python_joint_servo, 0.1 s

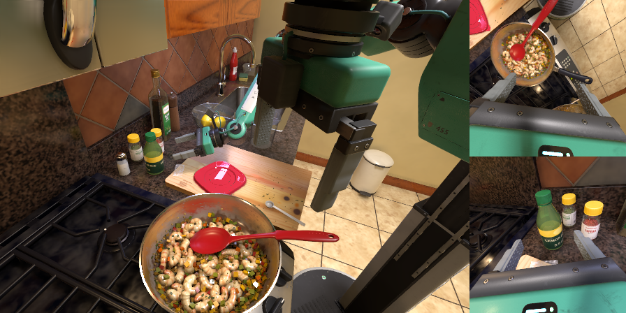R joints 21 74 -67 99 -42 -48 -51, 564 -554 99, 91 -28 -30, -29 -96 -1, 92. L joints 113 10 -105 93 -67 79 -102, 537 -52 401, 0 0 -100, 0 100 0, 110. Torso joints 879. Camera 691 108 558, -38 -71 -59, -91 41 8
right.servo_j([0.371, 1.287, -1.176, 1.735, -0.730, -0.836, -0.895])
right.gripper.move(0.092)
left.servo_j([1.978, 0.179, -1.837, 1.630, -1.175, 1.373, -1.784])
left.gripper.move(0.110)
torso.move(0.879)

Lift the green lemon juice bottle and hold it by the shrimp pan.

right.servo_j([0.375, 1.277, -1.175, 1.718, -0.731, -0.826, -0.895])
